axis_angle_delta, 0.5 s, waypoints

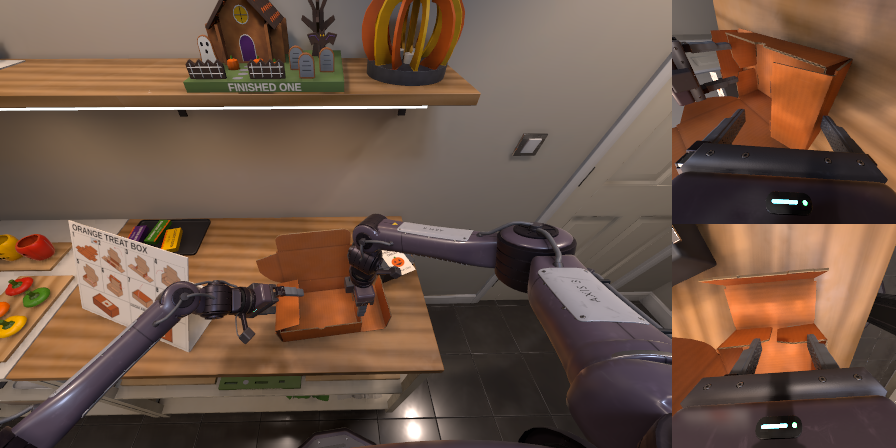R 484 -119 80, -3 3 -100, -100 -2 3, 66. L 494 93 105, 27 -66 -70, -1 73 -69, 110. Base. Head -7 46. Camera 134 -8 784, 69 -9 -72, -12 -99 0

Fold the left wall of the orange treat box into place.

right position: -0.1 -0.2 -0.9; rotation: -0.88 -0.04 -0.47 0.2; gripper: 6.6
left position: 0.3 0.0 0.1; rotation: -1.00 -0.08 0.00 2.2; gripper: 8.9
base: 0.0 0.0 0.0
